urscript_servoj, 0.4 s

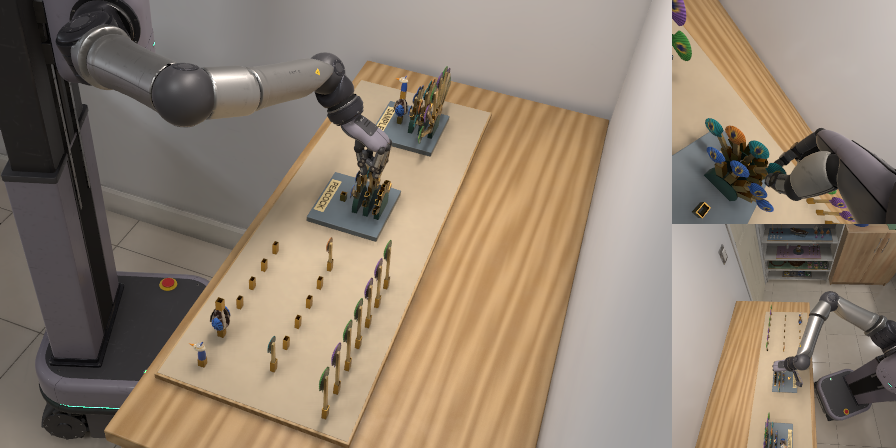R joints 110 52 61 107 -121 -71 84, 547 -204 123, -2 -7 -100, 92 -39 1, 2, tips 13 29 105, 14 50 106, 5 38 53, -9 34 50. Torso joints 767. Base. Camera 447 -1345 1015, 3 74 -67, 100 1 6
servoj([1.9242, 0.9136, 1.0691, 1.8662, -2.1095, -1.2369, 1.4643])
rq_move(248)
set_thumb([0.013, 0.029, 0.105])
set_index([0.014, 0.050, 0.106])
set_middle([0.005, 0.038, 0.053])
set_ring([-0.009, 0.034, 0.050])
set_torso([0.767])
set_base([0.000, 0.000, 0.0000])

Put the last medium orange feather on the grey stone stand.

servoj([1.9656, 0.9350, 1.0735, 1.8785, -2.0751, -1.2621, 1.4248])
rq_move(224)
set_thumb([0.013, 0.023, 0.104])
set_index([0.013, 0.055, 0.105])
set_middle([0.005, 0.037, 0.057])
set_ring([-0.009, 0.034, 0.055])
set_base([0.000, 0.000, 0.0002])
